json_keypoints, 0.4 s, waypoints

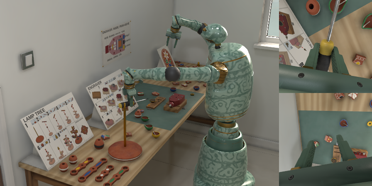R 454 -330 377, 20 -17 -96, -98 0 -20, 48. L 622 309 148, 1 -16 -99, -54 83 -14, 27. Base. Camera 117 2371 1079, 20 -91 -38, -98 -21 1
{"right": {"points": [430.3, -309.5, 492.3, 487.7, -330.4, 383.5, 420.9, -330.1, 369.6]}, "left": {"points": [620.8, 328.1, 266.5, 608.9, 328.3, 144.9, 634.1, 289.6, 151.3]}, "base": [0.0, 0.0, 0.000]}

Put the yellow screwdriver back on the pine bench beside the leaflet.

{"right": {"points": [430.5, -309.2, 492.1, 487.9, -330.1, 383.4, 421.0, -329.8, 369.5]}, "left": {"points": [642.2, 357.3, 203.8, 626.7, 366.7, 83.7, 659.1, 348.7, 83.9]}}
